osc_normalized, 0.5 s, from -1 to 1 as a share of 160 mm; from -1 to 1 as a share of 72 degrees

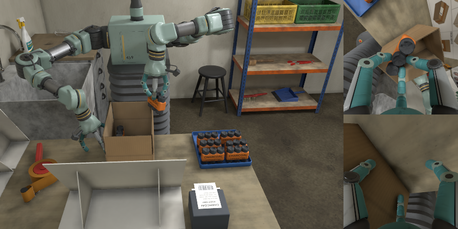R 487 -171 899, 1 31 -95, -88 -45 -16, 120, tips 0 -68 147, 58 34 147, -59 34 147. L 484 67 1134, 7 -9 -99, 100 -2 8, 30, tips 0 21 144, 27 -14 147, -16 -6 143. Base. Camera 1539 57 1695, -85 7 -53, 7 100 0

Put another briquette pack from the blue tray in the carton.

[0.000, -0.003, -0.001, 0.000, 0.000, 0.000, -0.69, 0.000, 0.000, 0.000, 0.000, 0.000, 0.000, 0.000, 0.000, 0.000, 0.134, -0.737, -0.091, -0.022, -0.036, -0.311, 0.78, 0.000, 0.000, 0.000, 0.000, 0.000, 0.000, -0.002, -0.010, 0.001, 0.000, 0.000, 0.000]
